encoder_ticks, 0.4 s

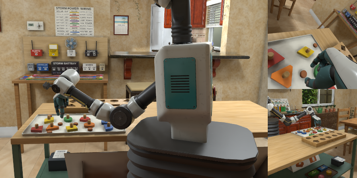R joints 45 -11 78 -31 -88 33, 634 -211 63, 0 0 -100, 81 -58 0, 18, tips 15 24 125, 15 70 126, 6 44 74, -10 40 66, -21 39 59. Torso joints 283. Base. Camera -95 854 461, 30 -93 -21, -95 -31 2
2562,1927,2932,1694,1051,2425,18,15,24,125,15,70,126,6,44,74,-10,40,66,-21,39,59,283,0,0,2048

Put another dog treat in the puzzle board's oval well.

2544,1931,2912,1696,1086,2440,18,14,24,125,15,70,126,6,44,75,-10,40,66,-21,39,59,283,0,0,2048
